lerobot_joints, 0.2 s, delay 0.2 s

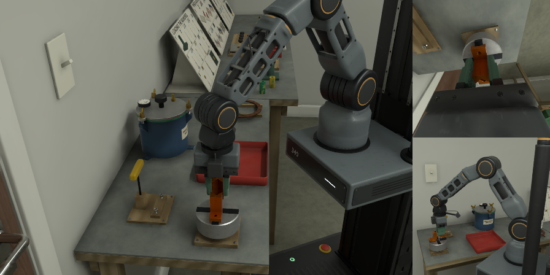R joints -16 28 103 0 49 -45, 497 125 121, 0 0 -100, -88 48 0, 25. Torso joints 478. Base. Camera 783 845 679, -30 -82 -48, -93 36 -4
{"j1.pos": -16.0, "j2.pos": 27.7, "j3.pos": 103.4, "j4.pos": -0.2, "j5.pos": 48.9, "j6.pos": -45.1, "grip.pos": 27, "t1.pos": 478.3, "forward.pos": 0.0, "left.pos": 0.0, "turn_left.pos": 0.0}

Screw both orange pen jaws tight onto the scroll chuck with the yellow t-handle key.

{"j1.pos": -16.0, "j2.pos": 28.9, "j3.pos": 103.3, "j4.pos": -0.2, "j5.pos": 47.8, "j6.pos": -45.1, "grip.pos": 0, "t1.pos": 478.3, "forward.pos": 0.0, "left.pos": 0.0, "turn_left.pos": 0.0}
